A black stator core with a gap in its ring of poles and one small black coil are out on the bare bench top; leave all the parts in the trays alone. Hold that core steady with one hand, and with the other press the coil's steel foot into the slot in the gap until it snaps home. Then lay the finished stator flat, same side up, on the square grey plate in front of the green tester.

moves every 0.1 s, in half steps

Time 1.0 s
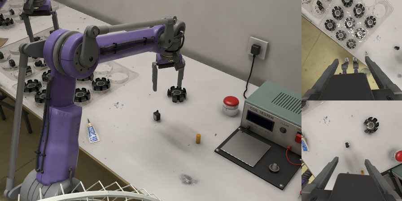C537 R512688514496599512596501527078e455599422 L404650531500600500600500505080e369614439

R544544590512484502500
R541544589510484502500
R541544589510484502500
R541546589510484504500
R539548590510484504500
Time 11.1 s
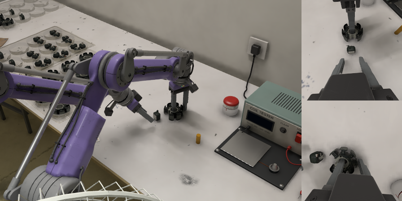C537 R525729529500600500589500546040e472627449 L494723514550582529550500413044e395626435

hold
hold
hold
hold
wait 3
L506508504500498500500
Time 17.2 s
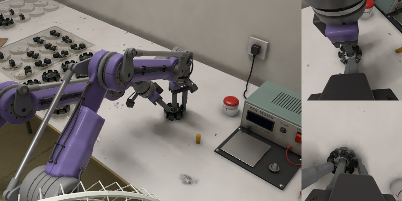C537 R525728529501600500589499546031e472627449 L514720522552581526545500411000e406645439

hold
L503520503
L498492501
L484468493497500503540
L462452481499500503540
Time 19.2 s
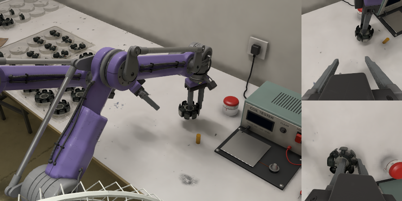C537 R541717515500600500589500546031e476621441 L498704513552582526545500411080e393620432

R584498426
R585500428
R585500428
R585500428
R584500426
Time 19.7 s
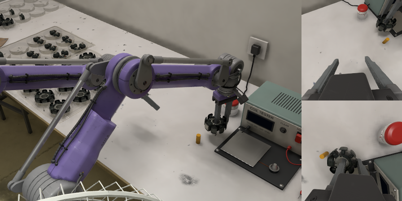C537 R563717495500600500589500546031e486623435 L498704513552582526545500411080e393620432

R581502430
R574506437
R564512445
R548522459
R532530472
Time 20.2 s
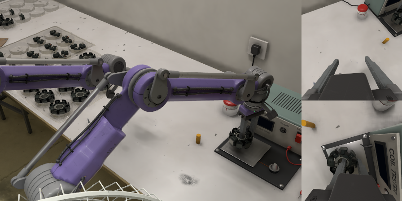C537 R582721479500600500589500546031e496628430 L498704513552582526545500411080e393620432

R517526484
R510518492
R503510497
hold
hold
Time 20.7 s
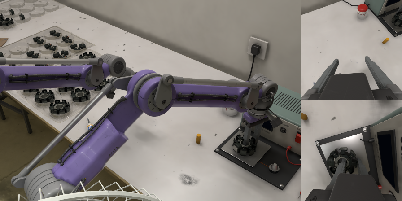C537 R584725477500600500589500546031e498631429 L498704513552582526545500411080e393620432

hold
R500502500500500500510
hold
hold
R500502500
R500488500
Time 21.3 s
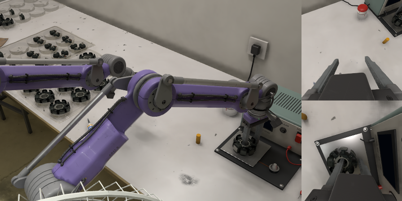C537 R584725477500600500589500546041e498631429 L498704513552582526545500411080e393620432

R500466500
R497440497
R489420494
R477416486
R462424477
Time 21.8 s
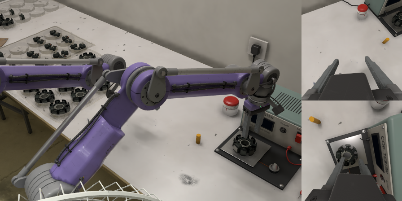C537 R582709475500600500589500546041e493623427 L498704513552582526545500411080e393620432

R458438472500500500539
R461450475
R473466483
R486484493
hold
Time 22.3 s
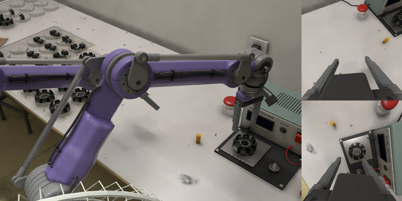C537 R573698470500600500589500546071e484612422 L498704513552582526545500411080e393620432

hold
hold
hold
hold
hold
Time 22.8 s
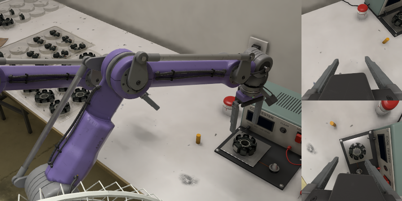C537 R573698470500600500589500546080e484612422 L498704513552582526545500411080e393620432

hold
hold
hold
hold
hold
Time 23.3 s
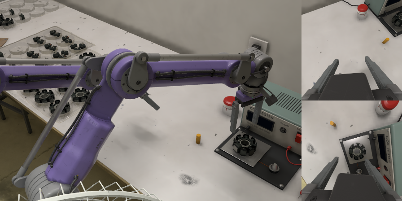C537 R573698470500600500589500546080e484612422 L498704513552582526545500411080e393620432

done
